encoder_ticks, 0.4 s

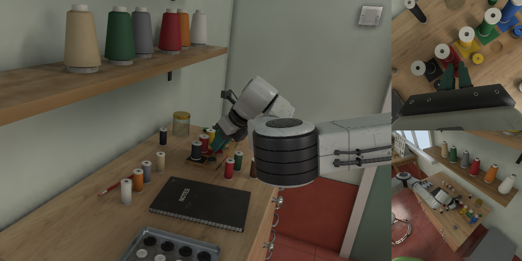R joints 2 81 100 122 132 72 -66, 628 -481 891, 23 -48 -85, -90 -43 0, 14. Torso joints 338. Base. Camera 975 344 1281, -29 -88 -36, -96 29 7
2075,2972,3181,3435,3545,2867,1292,14,338,0,0,2048

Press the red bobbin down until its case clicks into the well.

2079,2979,3173,3431,3517,2873,1298,14,336,0,0,2048
